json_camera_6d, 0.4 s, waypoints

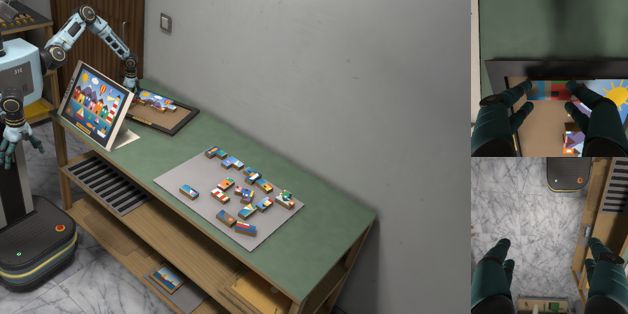R -742 -6 1524, -15 79 60, 57 -42 70, 112, tips 19 -66 131, 19 66 131, -19 66 131, -19 -66 131. L -564 -317 2368, -14 79 59, 41 -50 76, 49, tips 19 32 131, 19 -34 131, -19 -33 131, -19 33 132. Base. Camera 1301, 15 -79 -59
{"right": {"position": [-0.742, -0.006, 1.524], "rotation": [-0.806, -0.445, 0.390, 0.572, -0.422, 0.703], "gripper": 0.112, "thumb": [0.019, -0.066, 0.131], "index": [0.019, 0.066, 0.131], "middle": [-0.019, 0.066, 0.131], "ring": [-0.019, -0.066, 0.131]}, "left": {"position": [-0.564, -0.317, 2.368], "rotation": [-0.899, -0.355, 0.255, 0.413, -0.496, 0.764], "gripper": 0.049, "thumb": [0.019, 0.032, 0.131], "index": [0.019, -0.034, 0.131], "middle": [-0.019, -0.033, 0.131], "ring": [-0.019, 0.033, 0.132]}, "base": [0.000, 0.000, 0.000]}

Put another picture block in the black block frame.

{"right": {"position": [-0.742, -0.006, 1.524], "rotation": [-0.806, -0.445, 0.389, 0.572, -0.421, 0.704], "gripper": 0.112, "thumb": [0.019, -0.066, 0.131], "index": [0.019, 0.066, 0.131], "middle": [-0.019, 0.066, 0.131], "ring": [-0.019, -0.066, 0.131]}, "left": {"position": [-0.564, -0.317, 2.368], "rotation": [-0.899, -0.355, 0.256, 0.413, -0.496, 0.764], "gripper": 0.042, "thumb": [0.019, 0.030, 0.131], "index": [0.019, -0.031, 0.131], "middle": [-0.019, -0.030, 0.131], "ring": [-0.019, 0.031, 0.131]}, "base": [0.000, 0.000, 0.000]}
